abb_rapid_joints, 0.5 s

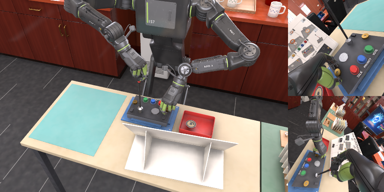R joints 107 28 -105 96 112 -46 -12, 474 11 1080, -1 0 -100, 28 96 0, 13, tips 14 33 125, 25 60 126, 6 61 126, -10 42 57, -22 41 52. L joints 60 52 -90 120 28 -58 64, 429 142 860, 0 0 -100, -94 34 0, 31, tips 15 -24 124, 24 -69 125, 6 -70 125, -10 -40 66, -22 -39 60. Torso joints 472. Base. Camera 1280 328 1789, -68 -25 -69, -32 95 -2
T_ROB_R: MoveAbsJ [107.3,27.9,-104.7,96.0,112.3,-45.8,-12.3], vmax, fine, tool0;
T_ROB_R: g_MoveTo 12.8;
T_ROB_R: Set_thumb [14.3,32.6,125.0];
T_ROB_R: Set_index [24.8,59.8,126.0];
T_ROB_R: Set_middle [6.1,61.1,125.7];
T_ROB_R: Set_ring [-10.0,41.6,56.9];
T_ROB_R: Set_little [-21.6,41.3,51.5];
T_ROB_L: MoveAbsJ [59.7,51.7,-90.3,119.7,27.8,-58.2,63.9], vmax, fine, tool0;
T_ROB_L: g_MoveTo 31.2;
T_ROB_L: Set_thumb [14.9,-23.6,124.2];
T_ROB_L: Set_index [23.6,-69.4,125.3];
T_ROB_L: Set_middle [6.1,-70.1,125.1];
T_ROB_L: Set_ring [-9.9,-40.4,65.6];
T_ROB_L: Set_little [-21.6,-38.8,59.6];
Set_torso [471.7];
Set_base [0.0,0.0,0.0];

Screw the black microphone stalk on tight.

T_ROB_R: MoveAbsJ [120.3,22.3,-116.9,108.2,80.0,-44.3,59.0], vmax, fine, tool0;
T_ROB_R: g_MoveTo 0.0;
T_ROB_R: Set_thumb [19.3,47.6,120.0];
T_ROB_R: Set_index [22.9,52.1,123.2];
T_ROB_R: Set_middle [5.6,52.3,121.8];
T_ROB_R: Set_ring [-10.6,42.1,56.5];
T_ROB_R: Set_little [-21.1,40.8,51.7];
T_ROB_L: MoveAbsJ [59.5,51.7,-90.4,119.6,27.6,-58.2,63.9], vmax, fine, tool0;
T_ROB_L: g_MoveTo 32.7;
T_ROB_L: Set_thumb [14.2,-23.0,124.4];
T_ROB_L: Set_index [23.6,-70.0,125.5];
T_ROB_L: Set_middle [6.1,-70.0,125.7];
T_ROB_L: Set_ring [-9.9,-40.6,65.8];
T_ROB_L: Set_little [-21.4,-38.7,59.6];
Set_base [-0.2,-0.1,0.0];
